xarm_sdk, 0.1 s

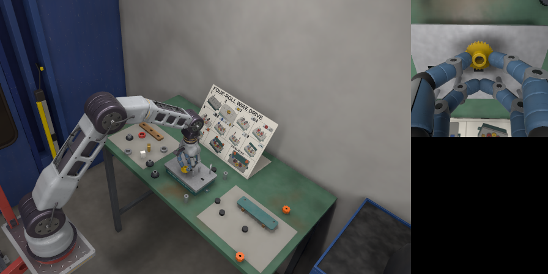R 891 -113 92, 1 1 -100, -2 100 1, 19, tips 19 -16 147, 18 19 148, -18 6 143, -18 -6 143. Base. Camera 125 -819 1156, 59 48 -65, 69 -72 9
arm.set_servo_cartesian([891.5, -113.3, 91.9, 179.5, 0.4, -178.6])
arm.set_gripper_position(128)
arm.move_thumb(18.9, -15.9, 147.1)
arm.move_index(18.4, 19.0, 147.6)
arm.move_middle(-18.4, 5.5, 143.3)
arm.move_ring(-18.4, -5.5, 143.4)
base.move(0.0, 0.0, 0.0)

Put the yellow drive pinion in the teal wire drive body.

arm.set_servo_cartesian([890.5, -113.0, 85.9, 179.5, 0.4, -178.6])
arm.set_gripper_position(26)
arm.move_thumb(18.4, 1.2, 140.0)
arm.move_index(18.4, -7.1, 136.4)
arm.move_middle(-18.4, -6.3, 137.4)
arm.move_ring(-18.4, 6.3, 137.4)
base.move(0.0, -0.1, 0.0)
